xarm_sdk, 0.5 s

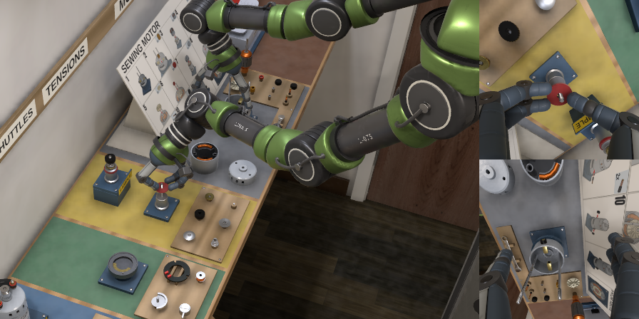R 637 -243 128, 0 0 -100, 100 0 0, 126, tips 0 -75 146, 12 74 147, -12 74 147. L 648 69 72, 10 13 -99, 65 74 16, 18, tips 0 18 130, 12 -17 130, -12 -17 130. Camera 64 1217 1441, 23 -67 -70, -92 -39 7
right.set_servo_cartesian([636.8, -242.6, 127.8, -179.8, 0.0, 90.0])
right.set_gripper_position(850)
right.move_thumb(0.0, -74.8, 145.6)
right.move_index(11.5, 73.6, 146.7)
right.move_middle(-11.5, 73.6, 146.7)
left.set_servo_cartesian([648.0, 69.1, 71.9, 170.9, -0.6, 139.0])
left.set_gripper_position(123)
left.move_thumb(0.0, 18.1, 129.6)
left.move_index(11.5, -17.2, 130.3)
left.move_middle(-11.5, -17.2, 130.3)

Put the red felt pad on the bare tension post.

right.set_servo_cartesian([636.7, -242.6, 127.8, -179.8, 0.0, 90.0])
left.set_servo_cartesian([648.6, 69.0, 56.6, 170.9, -0.6, 139.0])
left.set_gripper_position(23)
left.move_thumb(0.0, 11.2, 125.6)
left.move_index(11.5, -14.1, 129.1)
left.move_middle(-11.5, -14.0, 129.1)
